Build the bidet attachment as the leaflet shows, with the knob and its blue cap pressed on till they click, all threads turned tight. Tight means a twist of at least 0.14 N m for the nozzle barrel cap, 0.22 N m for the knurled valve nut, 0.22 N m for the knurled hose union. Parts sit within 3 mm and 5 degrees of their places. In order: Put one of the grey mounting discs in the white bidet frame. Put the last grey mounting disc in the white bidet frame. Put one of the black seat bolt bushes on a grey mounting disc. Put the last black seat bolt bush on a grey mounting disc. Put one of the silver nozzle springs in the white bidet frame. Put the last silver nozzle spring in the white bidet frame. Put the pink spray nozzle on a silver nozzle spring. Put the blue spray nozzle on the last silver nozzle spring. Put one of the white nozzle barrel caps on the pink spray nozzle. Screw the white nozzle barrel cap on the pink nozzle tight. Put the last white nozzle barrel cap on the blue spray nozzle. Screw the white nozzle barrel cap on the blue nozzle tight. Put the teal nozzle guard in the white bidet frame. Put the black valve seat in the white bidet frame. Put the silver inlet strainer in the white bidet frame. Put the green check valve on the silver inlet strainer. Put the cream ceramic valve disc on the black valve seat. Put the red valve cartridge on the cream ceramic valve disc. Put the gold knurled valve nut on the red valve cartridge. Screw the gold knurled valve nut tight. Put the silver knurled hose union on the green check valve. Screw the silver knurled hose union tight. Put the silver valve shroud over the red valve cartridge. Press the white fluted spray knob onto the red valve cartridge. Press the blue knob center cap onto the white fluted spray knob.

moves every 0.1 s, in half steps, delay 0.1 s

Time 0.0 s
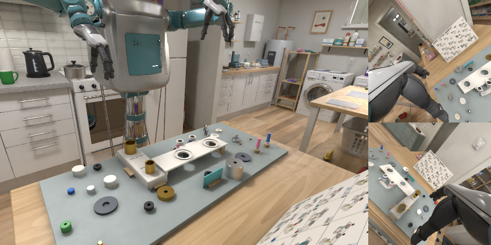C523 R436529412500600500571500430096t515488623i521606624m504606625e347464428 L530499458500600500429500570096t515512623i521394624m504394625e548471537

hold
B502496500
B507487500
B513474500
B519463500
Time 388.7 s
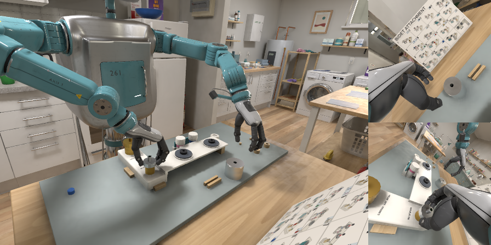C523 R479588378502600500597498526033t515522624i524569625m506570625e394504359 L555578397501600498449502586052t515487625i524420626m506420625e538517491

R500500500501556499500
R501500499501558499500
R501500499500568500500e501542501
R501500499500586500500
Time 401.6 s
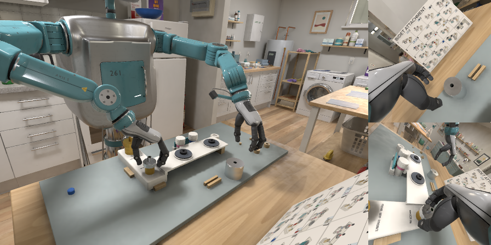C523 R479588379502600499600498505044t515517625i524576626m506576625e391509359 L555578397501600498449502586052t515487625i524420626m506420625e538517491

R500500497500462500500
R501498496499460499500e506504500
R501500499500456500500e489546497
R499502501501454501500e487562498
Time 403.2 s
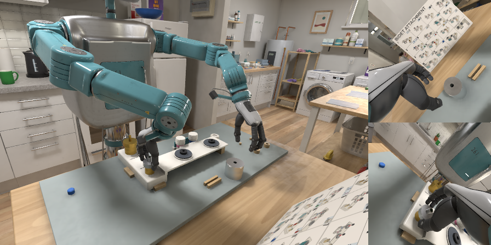C523 R478588379499600503434497575044t515517625i524576626m506576625e432522377 L555578397501600498449502586052t515487625i524420626m506420625e538517490

R501498496496418501500
R501500496497444500500e514484512
R501500499497470500500
R501498499
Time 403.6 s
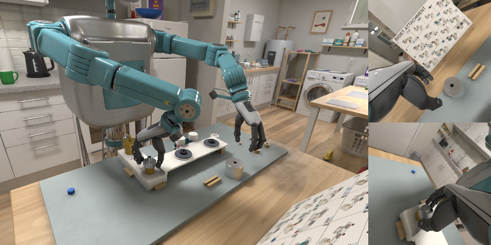C523 R479588378498600502405497530044t515517625i524576626m506576625e440520384 L555578397501600498449502586052t515487625i524420626m506420625e538517491

hold
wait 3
Rt500506500i500493500m500495500
hold
Rt500506500i500493500m500495500
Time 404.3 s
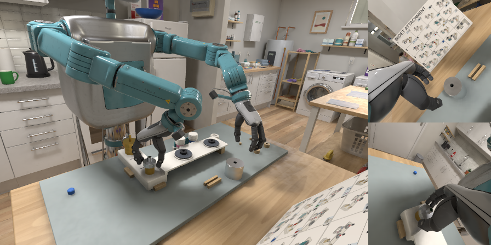C523 R479588378497600501404497528042t515518625i524575626m506575626e440519384 L555578397501600498449502586052t515487625i524420626m506420625e538517491

Rt500501500i500496500m500495500
Ri500498500m500495500
Rt500503499i500496499m500499499
Rt501510498i500494498m500498498
Rt501516497i499492498m500496498
R500500500500506500500t501517497i499491498m500494498
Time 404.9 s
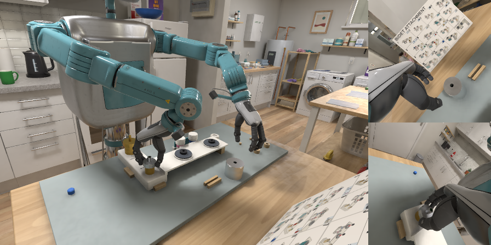C523 R479588378497600501404497529034t515520625i524569626m506570625e440519384 L555578397501600498449502586052t515487625i524420626m506420625e538517491

R500500500500520500500
R500500500500540500500i499490498
R499500501500562500500t503515497
R499500501500580500500
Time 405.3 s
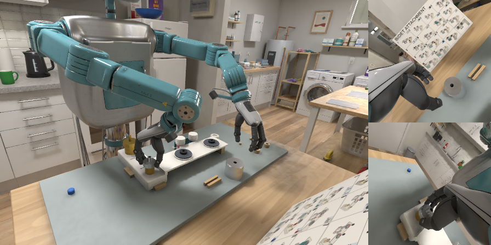C523 R479588378498600501413497549032t514522625i525569626m506570625e439520384 L555578397501600498449502586052t515487625i524420626m506420625e538517491

R500500500501592499500e451504455
R500500500501596499500t503517496m500493498
R500500500500600500500i498490497
R500502500500600500500e406500441
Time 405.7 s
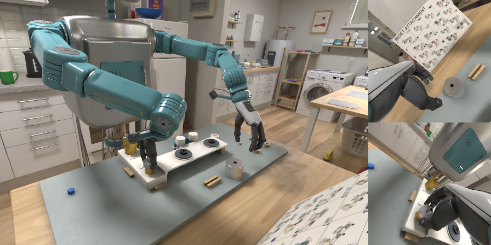C523 R479588378499600502455498589032t514522625i525569626m506569625e430522375 L555578397501600498449502586052t515487625i524420626m506420625e538517491

R500500500500600497500t503517496
R500500500500600497500
R500500500501600499500e399488465
R500500500501598499500
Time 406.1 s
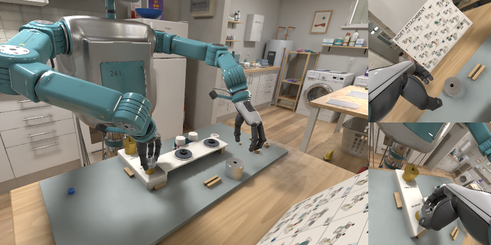C523 R479588378501600501537498593032t515522625i524569626m506569625e408522364 L555578397501600498449502586052t515487625i524420626m506420625e538517491

R500500500499596499500
R500500500499586499500e451452487
R500500500500566497500
R500500500501550499500e493454496
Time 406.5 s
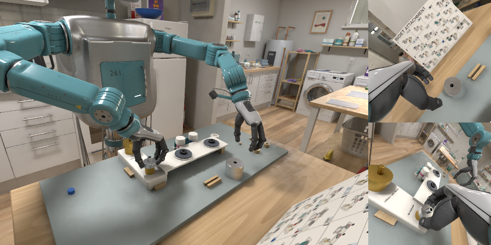C523 R479588378501600500584499555032t515522624i525569626m506569625e393515359 L555578397501600498449502586052t515487625i524420626m506420625e538517491

R500500500501544499500
R499500501500544500500t503516497i498490498m500494499e506464500
R497500503500548500500t503512497i498492498m500496499
R500502503500554500500t503513497i498491498
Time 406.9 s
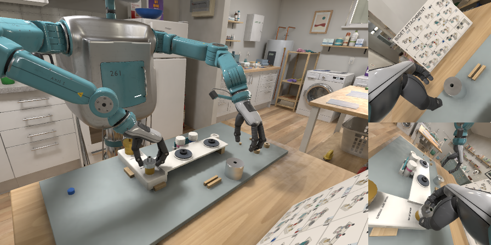C523 R479588378502600499598498518032t515522625i524569626m507570625e393506359 L555578397501600498449502586052t515487625i524420626m506420625e538517491

R500502500501558499500t503515497i499490498m499494498
R500500500501566499500t504517497m499493498
R500500500500582500500i499489498e520542506
R501500501500596500500t503517496m500493498
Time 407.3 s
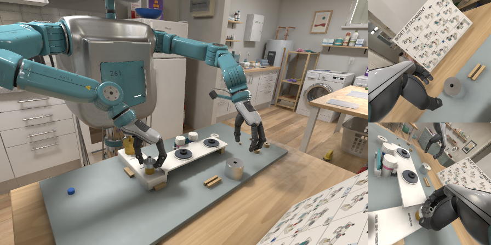C523 R479588378502600499596498471032t515522624i524569626m506569625e390514359 L555578397501600498449502586052t515487625i524420626m506420625e538517491

R503502500500602500500i498489497
R500502500500602500500e579534524
R500500500499602501500
R500500500499602501500
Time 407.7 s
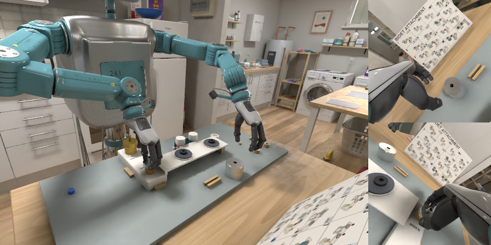C523 R479588378502600498551497414032t515521625i524569626m506569625e402522362 L555578397501600498449502586052t515487625i524420626m506420625e538517491

R500500500500602500500e580530542
R500502500501596501500e579502538
R499500501500580503500e569478531
R499500501500558503500e551474523
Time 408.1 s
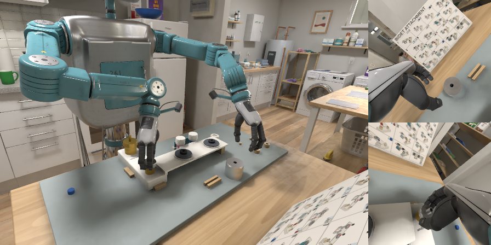C523 R479588378500600498482498402032t515521624i524568626m506569625e419527370 L555578397501600498449502586052t515487625i524420626m506420625e538517490

R501500501500530503500
hold
hold
hold
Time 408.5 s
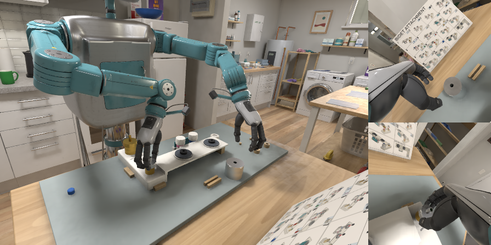C523 R479588378499600497463497407032t515521624i524569626m506569625e426523373 L555578397501600498449502586052t515487625i524420626m506420625e538517491

hold
Re494514500
Re491528503
R500500500t503512498i499493499m500496499e491528503
Rt501503500i500498500m500499500e494518503
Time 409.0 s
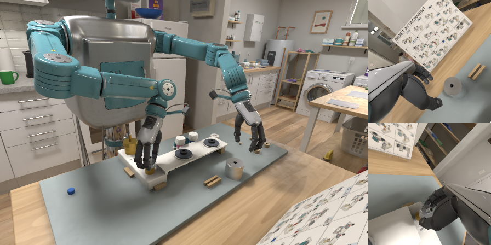C523 R479588378499600498463497407032t515522624i524569626m506569625e425526373 L555578397501600498449502586052t515487625i524420626m506420625e538517491

R500500500500498500500t500499500i500501500m500501500
R500500500500496500500t500499500i500501500m500501500
R500502500500490500500t500498500i500502500m500502500
R500500500500470500500t500498500i500502500m500503500
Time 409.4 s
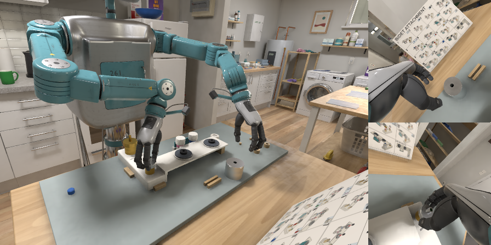C523 R479588378499600498465497406036t515520625i524571626m506570625e424529373 L555578397501600498449502586052t515487625i524420626m506420625e538517491

R500500500500446500500t500495500i500506500m500506500
R500500500500420500500t500497500
R499500501500402500500t500499500m500503500
R499500501500396500500e420464458
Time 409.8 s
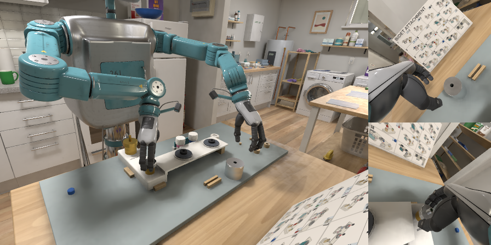C523 R479588378500600497503497400044t515516625i524576626m506576626e417526369 L555578397501600498449502586052t515487625i524420626m506420625e538517491

R499500501501394499500
R499500501503394500500e413464470
R499500501501394501500
R500500500500392500500e441456485
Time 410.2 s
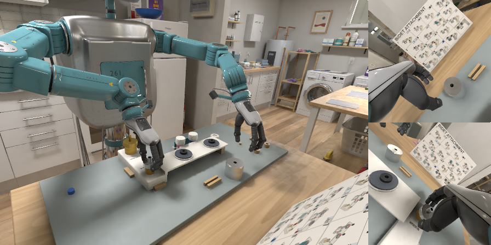C523 R479588378501600498573498432045t515517625i524577626m506576626e400518361 L555578397501600498449502586052t515487625i524420626m506420625e538517491

R499500499501402499500
R500498497503430497500t500501500
R501498499501454499500
R500498500501462501500
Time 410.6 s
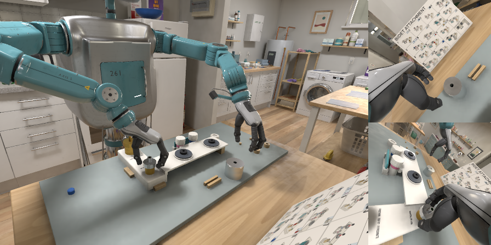C523 R479588379502600499600498494045t515517625i524577626m506576626e391509359 L555578397501600498449502586052t515487625i524420626m506420625e538517491

R500498500501464501500
R500500497500466500500e525460506
R501500496500466500500e514490503
R503500497500462500500
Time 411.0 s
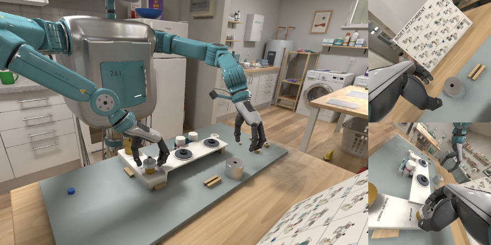C523 R479588379502600500598498521044t515517625i524577626m506576626e396501360 L555578397501600498449502586052t515487625i524420626m506420625e538517491

R499502501500458500500e482564495
R499500501500456500500
R497500500500456500500e494562503
R500500500500446500500
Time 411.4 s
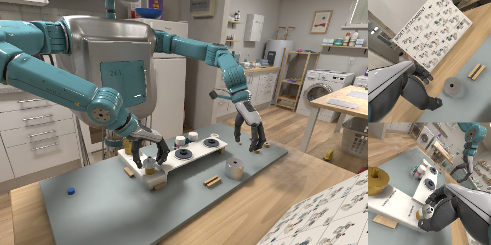C523 R479588378502600500587498549044t515517625i524577626m506576626e394510359 L555578397501600498449502586052t515487625i524420626m506420625e538517490

R499502499500422500500
R500500500500402500500
R501500501500394500500
R501500501500392500500e608508540
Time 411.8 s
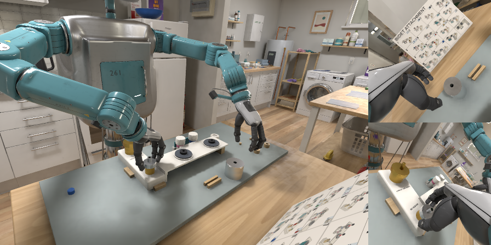C523 R478588378502600502548498588044t515517625i524577626m506576626e402520362 L555578397501600498449502586052t515487625i524420626m506420625e538517491

R500500500499392501500
R501500499496402501500e602494554
R501500499496426501500
R500498497497452503500
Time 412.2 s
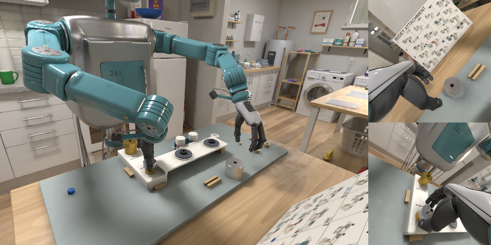C523 R479588379501600504473497596044t515517625i524577626m506576626e424522371 L555578397501600498449502586052t515487625i524420626m506420625e538517491

R500500497499478501500
R500500497497494500500
hold
hold
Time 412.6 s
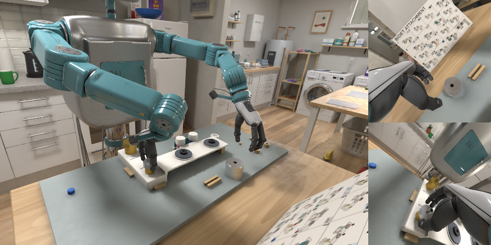C523 R478588378499600503452497588044t515517625i524577626m506576626e430521375 L555578397501600498449502586052t515487625i524420626m506420625e538517491

hold
Rt500502500i500496500m500498500
Rt500506500i500493500m500494500
Ri500492500
Rt500505500i500492500m500494500
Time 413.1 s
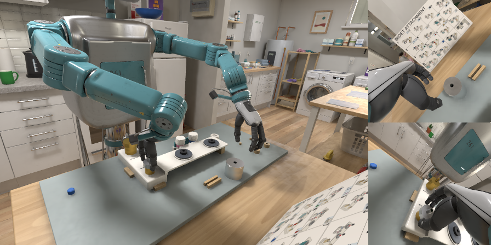C523 R478588378499600502453498588040t515519625i524574626m506574626e430521375 L555578397501600498449502586052t515487625i524420626m506420625e538517491

Rt500500499i500492500m500494500
Rt500505499i499496499m500498499
Rt501516496i498492497m500494497
Rt502528493i498488496m500490496
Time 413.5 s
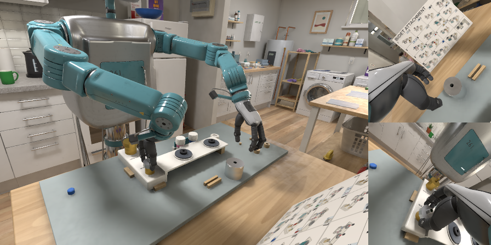C523 R478588378499600502453498588034t515520624i524568626m506570626e430521375 L555578397501600498449502586052t515487625i524420626m506420625e538517491

Rt503531490i498485495m500487495
R501500501500510500500t503530491
R501500501500524500500m500486495
R500500503500546500500e461494471
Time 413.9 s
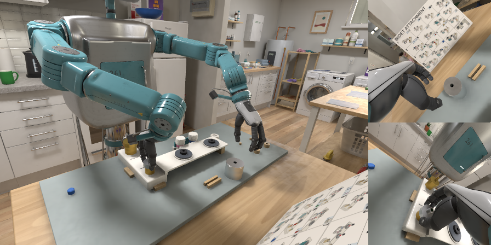C523 R478588378499600502458498591031t515523624i525567626m507570625e429521375 L555578397501600498449502586052t515487625i524420626m506420625e538517491

R501500501500566500500
R500500500501578499500
R500500500501584499500e416494456
R501500501500584500500
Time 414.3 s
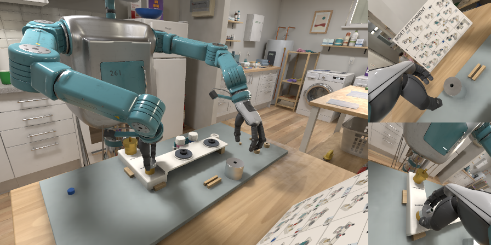C523 R479588378501600502507498600031t515523624i525567625m507570625e417521367 L555578397501600498449502586052t515487625i524420626m506420625e538517491

R501500501500584500500
R501500499501586499500e424484476
R501500499501584499500
R501500499501576499500
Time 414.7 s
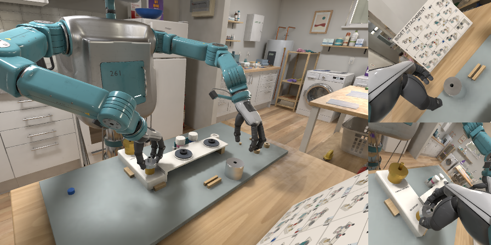C523 R479588379501600501559499581031t515523624i525567625m507570625e400518361 L555578397501600498449502586052t515487625i524420626m506420625e538517491

R501500499499568499500e473454493
R501500499499562499500e500434497
R500500497501552499500
R499500499503544500500e500472500
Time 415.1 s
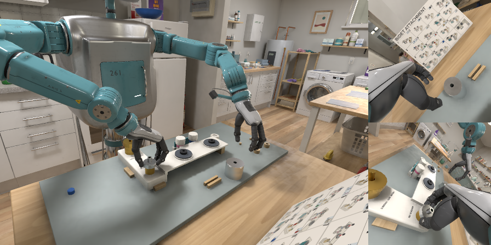C523 R479588379502600499593498536031t515523624i525567625m507570625e394508359 L555578397501600498449502586052t515487625i524420626m506420625e538517491

R500500500501542501500e483514497
R500500500500546500500
R500500497500552500500
R500500497500552500500t506529491
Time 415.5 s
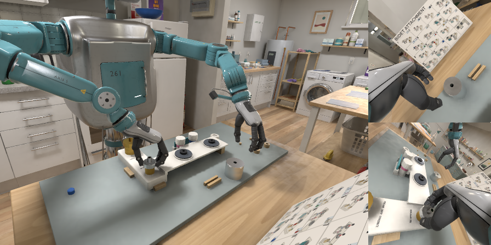C523 R479588379502600500600498504031t513523624i525567625m507570625e392508359 L555578397501600498449502586052t515487625i524420626m506420625e538517491

R500500497499552499500
R500500497499552499500
R500500497500552500500
R500500497500552500500e525518506
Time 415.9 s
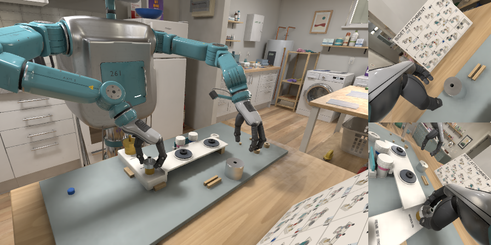C523 R479588379502600499596498471031t514523624i525567625m507570625e391516359 L555578397501600498449502586052t515487625i524420626m506420625e538517491

R500500497500548500500
R500500497499536499500
R500500497499524499500t508530491
R499500499501490501500
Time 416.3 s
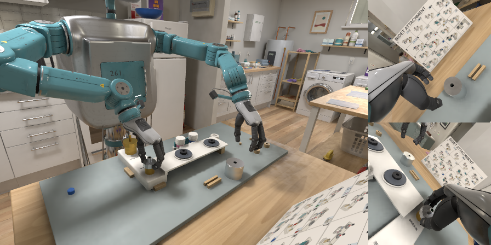C523 R479588379502600498580497440030t512523624i525567625m508570625e396520360 L555578397501600498449502586052t515487625i524420626m506420625e538517491

R499500499
R499500499500492500500
hold
Rt508530490m498485494
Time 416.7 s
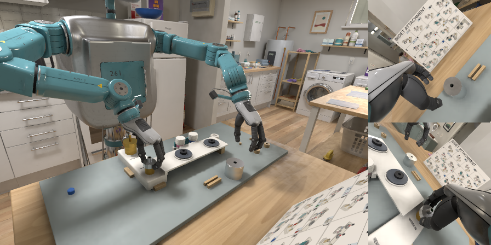C523 R479588379502600498584498446031t514523624i525567625m507570625e395520360 L555578397501600498449502586052t515487625i524420626m506420625e538517491

R500500500500510500500
R500500500500526500500
R500500500500528500500
hold
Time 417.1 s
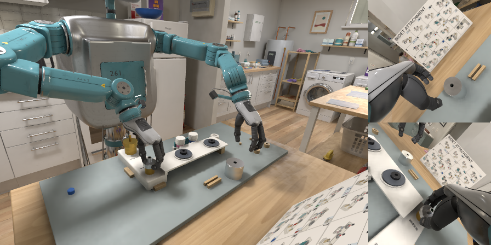C523 R479588379502600498579498439030t514523624i525567625m506570625e397521361 L555578397501600498449502586052t515487625i524420626m506420625e538517491

hold
hold
R500500500500510500500
R500500500500514500500e514498503
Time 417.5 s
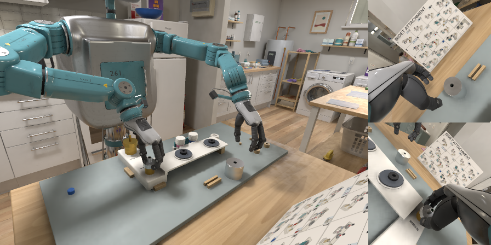C523 R479588379502600498575498434030t513523624i525567625m506571625e398521361 L555578397501600498449502586052t515487625i524420626m506420625e538517491

R499500501500510500500
R499500501500506500500t511529490
hold
hold
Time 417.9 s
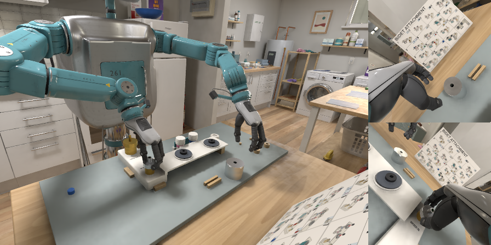C523 R480588379502600498571498430030t513524624i525567625m506571625e399521361 L555578397501600498449502586052t515487625i524420626m506420625e538517491

R500500500500508500500
R500500500500514500500
R500500500500512500500
hold
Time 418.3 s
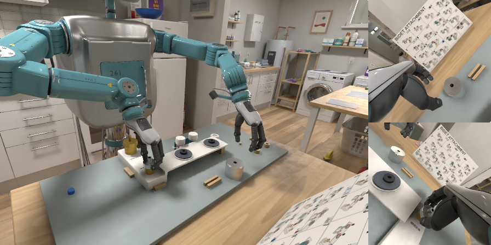C523 R480589379501600498568497426030t514524624i525567625m506571625e400522362 L555578397501600498449502586052t515487625i524420626m506420625e538517491

hold
Rt509522494i498489497m499487496
Rt503508499i499496499m500495499
Rt500499500i500501500m500501500
Rt500499500m500501500
Rt501499500i500502500m500502500
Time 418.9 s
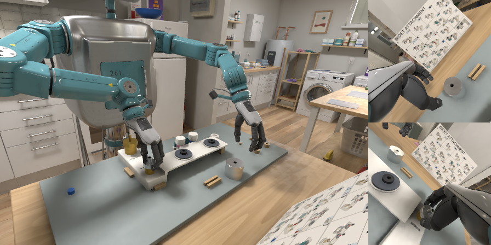C523 R480588379501600498567498426033t513522624i525568625m507573626e401522362 L555578397501600498449502586052t515487625i524420626m506420625e538517491

Rt501498500i500502500m500502500
Rt501495500i500507500m500505500
Rt502495500i499509500
Rt501497500i499506500m500502500
Rt501499500i499502500m500499500
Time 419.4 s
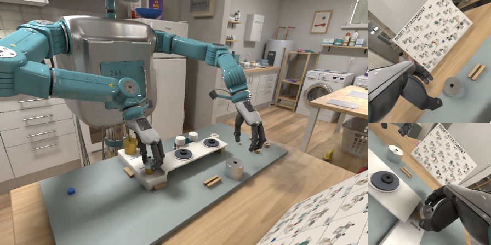C523 R479589379501600498566498425043t514518624i525574626m506577626e401522362 L555578397501600498449502586052t515487625i524420626m506420625e538517491

hold
Rt501501500
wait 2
R500496500 L489502491t500505500i500495500m500495500
R500490500 L479504481t500510500i500491500m500491500
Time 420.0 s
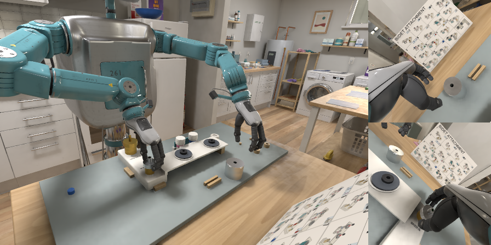C523 R480588379501600498566498425044t515517624i524577626m506577626e401522362 L555578397501600498449502586052t515487625i524419626m506419625e538517491

R499480499 L471514476
R497468497 L468524473
R489454497500494500500 L475532480501500501500
R473448493500488500500 L485534487
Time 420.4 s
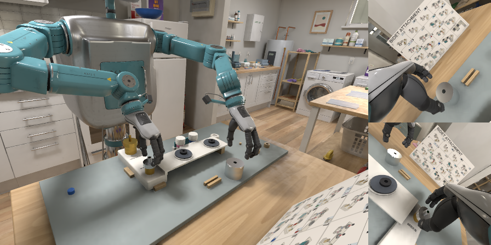C523 R479583379502600498567497426044t515518624i524577626m506577626e400520361 L549582391501600498450502586070t515496625i524411626m506411625e536519486

R445458481500480500500e421464485 L494528494
R418474473501472501500e387470490 L499516499
R407486470501468501500e363478499 L497508500
R404492470500466500500e361480515
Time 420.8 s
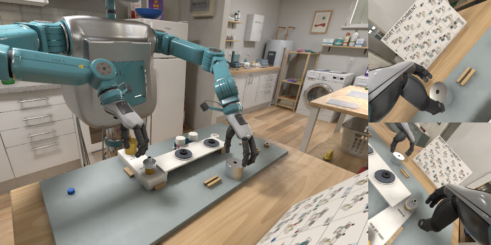C523 R465575375501600498579498438044t515518624i524577626m506577626e384513359 L548587390500600499449501586071t515497625i524411626m506411625e534522483

R404496470500466500500
R404502470501468501500
R404506467501468501500
R407508467501468501500
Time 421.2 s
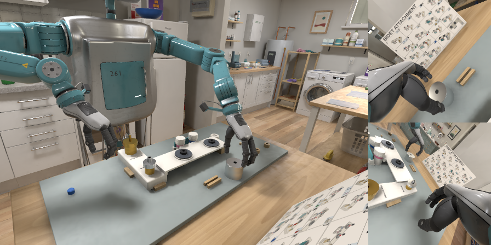C523 R444575368502600499591498460044t515518624i524577626m506577626e354510365 L547588390501600499449501586071t515497625i524411626m506411625e534522483

R418512473501470501500
R434516478500476500500
R454518484500482500500
R473518490500488503500
